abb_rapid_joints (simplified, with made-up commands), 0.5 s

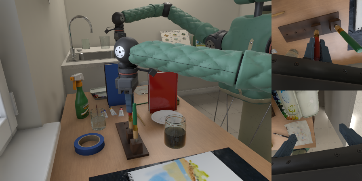R joints -17 117 18 107 115 -81 23, 659 -555 268, 0 0 -100, 0 -100 0, 110. L joints 90 37 -83 90 -90 96 19, 860 160 149, 0 0 -100, 56 83 0, 13. Torso joints 494. Base. Camera 1076 780 439, -34 -88 -32, -93 38 -4
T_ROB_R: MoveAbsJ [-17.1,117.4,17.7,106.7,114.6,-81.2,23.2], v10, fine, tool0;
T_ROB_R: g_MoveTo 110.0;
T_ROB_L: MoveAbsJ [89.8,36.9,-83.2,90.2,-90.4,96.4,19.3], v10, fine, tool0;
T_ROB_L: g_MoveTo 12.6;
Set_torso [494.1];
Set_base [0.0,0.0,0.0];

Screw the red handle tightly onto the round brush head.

T_ROB_L: MoveAbsJ [89.5,36.8,-82.9,90.3,-90.7,96.4,-24.0], v10, fine, tool0;
T_ROB_L: g_MoveTo 0.0;
